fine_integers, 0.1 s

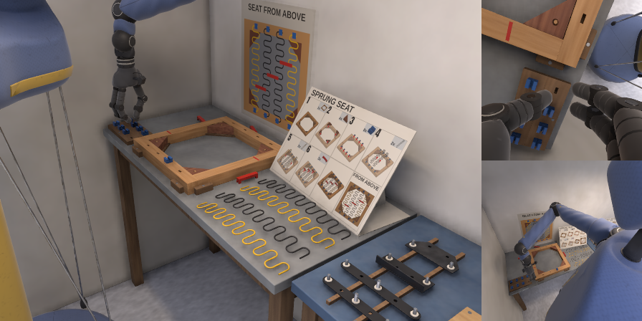R 521 38 116, -2 0 -100, -100 9 2, 25, tips 0 -25 176, 15 23 178, -15 23 178. Base. Camera -541 -1128 696, 75 49 -45, 55 -84 0
52150,3795,11569,21034,-23130,-246,2541,0,-2471,17644,1517,2343,17824,-1517,2298,17776,0,0,0

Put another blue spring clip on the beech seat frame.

54323,8222,10704,21698,-22738,-71,2571,0,-2501,17653,1517,2332,17829,-1517,2308,17784,2,3,0
